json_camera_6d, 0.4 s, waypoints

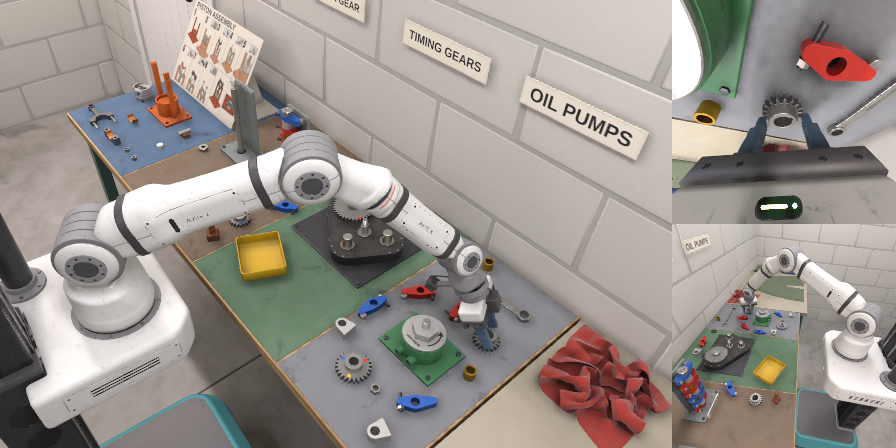R 330 234 1196, 40 78 49, 37 -63 69, 50. Base. Camera 1009, 1 -73 -68
{"arm": {"position": [0.330, 0.234, 1.196], "rotation": [-0.840, 0.090, 0.536, 0.371, -0.625, 0.687], "gripper": 0.050}, "base": [0.000, 0.000, 0.000]}

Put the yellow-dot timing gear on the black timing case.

{"arm": {"position": [0.330, 0.234, 1.196], "rotation": [-0.841, 0.091, 0.533, 0.368, -0.626, 0.688], "gripper": 0.028}, "base": [0.000, 0.000, -0.001]}
